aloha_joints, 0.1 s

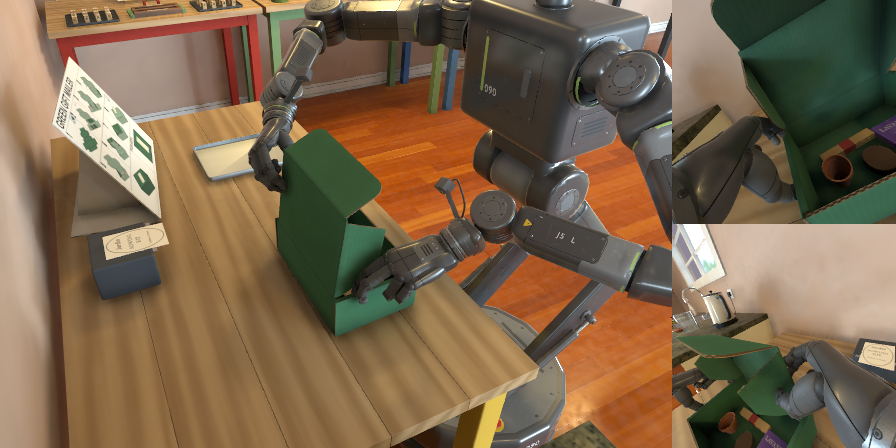R joints 86 51 -99 100 134 -14 2, 507 -57 969, -16 78 -60, 93 33 18, 22, tips 13 34 122, 23 73 125, 6 69 123, -9 40 63, -21 39 57. L joints 36 59 -62 131 3 -60 86, 438 172 858, 33 -25 -91, -94 -6 -33, 72, tips 12 -6 124, 24 -96 124, 6 -90 125, -10 -41 64, -22 -39 59. Torso joints 279. Base. Camera 783 714 1463, -35 -73 -59, -90 43 -1
[0.625, 1.031, -1.076, 2.285, 0.052, -1.042, 1.499, 0.75, 0.012, -0.006, 0.124, 0.024, -0.096, 0.124, 0.006, -0.090, 0.125, -0.010, -0.041, 0.064, -0.022, -0.039, 0.059, 1.506, 0.887, -1.734, 1.745, 2.345, -0.250, 0.039, 0.23, 0.013, 0.034, 0.122, 0.023, 0.073, 0.125, 0.006, 0.069, 0.123, -0.009, 0.040, 0.063, -0.021, 0.039, 0.057, 0.279, 0.000, 0.000, 0.000]

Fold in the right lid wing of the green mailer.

[0.637, 1.019, -1.087, 2.266, 0.096, -1.045, 1.479, 0.73, 0.015, -0.005, 0.125, 0.023, -0.089, 0.125, 0.006, -0.089, 0.125, -0.010, -0.041, 0.064, -0.021, -0.039, 0.059, 1.522, 0.858, -1.756, 1.740, 2.333, -0.228, 0.062, 0.23, 0.016, 0.032, 0.123, 0.023, 0.069, 0.125, 0.006, 0.069, 0.125, -0.010, 0.040, 0.065, -0.021, 0.039, 0.059, 0.279, 0.000, 0.000, 0.000]
